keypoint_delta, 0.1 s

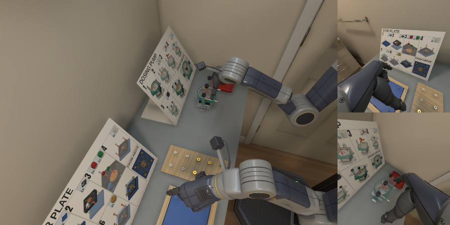R 134 641 592, -20 98 4, 22 0 98, 96, tips 16 -12 123, 24 105 125, 7 106 126, -10 40 66, -21 39 60. L -6 617 182, -22 88 42, 89 0 46, 71, tips 15 12 123, 15 -106 123, 6 -43 74, -10 -40 66, -21 -39 59. Base. Camera 1635, -8 81 59, 100 9 0

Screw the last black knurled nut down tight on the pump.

R523493498500496491464496496t500500500i500501499m500500500r500500500l500500500 L500500500504500502496500498t500500500i500500500m500500500r500500500l500500500 B500500500
